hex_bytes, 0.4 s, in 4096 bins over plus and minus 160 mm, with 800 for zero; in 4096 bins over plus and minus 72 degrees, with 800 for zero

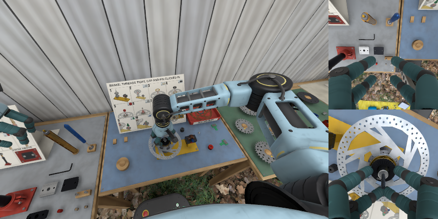R -6 510 261, 0 100 0, -82 0 -58, 31, tips 19 -23 130, 19 24 131, -19 5 125, -19 -5 125. L -409 295 157, 0 100 0, 98 0 21, 24, tips 19 20 131, 19 -20 131, -19 -20 131, -19 20 131. Base. Camera 1393, 0 76 65, 100 0 0

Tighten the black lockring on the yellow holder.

7FC7EF8007FD7FC84BDA7800800800800800800800800800800800800800800800800800800C97800800800800800800800800800800800800800800800
